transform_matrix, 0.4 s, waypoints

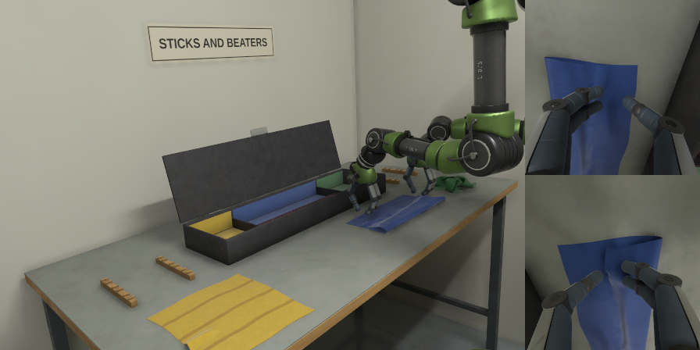R 400 -155 843, 0 0 -100, -100 1 0, 26, tips 0 -22 146, 12 21 147, -12 21 146. L 445 134 848, 0 0 -100, 100 0 0, 27, tips 0 23 145, 12 -21 146, -12 -21 146. Base. Camera -282 1231 1295, 72 -66 -24, -69 -72 -8
right matrix: -0.008 -1.000 0.000 0.400 -1.000 0.008 0.000 -0.155 0.000 0.000 -1.000 0.843; gripper: 0.026; thumb: 0.000 -0.022 0.146; index: 0.012 0.021 0.147; middle: -0.012 0.021 0.146
left matrix: 0.004 1.000 -0.001 0.445 1.000 -0.004 0.003 0.134 0.003 -0.001 -1.000 0.848; gripper: 0.027; thumb: 0.000 0.023 0.145; index: 0.012 -0.021 0.146; middle: -0.012 -0.021 0.146
base: 0.000 0.000 0.000

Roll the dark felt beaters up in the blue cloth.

right matrix: -0.010 -1.000 0.001 0.426 -1.000 0.010 -0.001 -0.168 0.001 -0.001 -1.000 0.844
left matrix: 0.003 1.000 0.001 0.456 1.000 -0.003 0.002 0.135 0.002 0.001 -1.000 0.849; gripper: 0.026; thumb: 0.000 0.022 0.145; index: 0.012 -0.021 0.147; middle: -0.012 -0.022 0.146
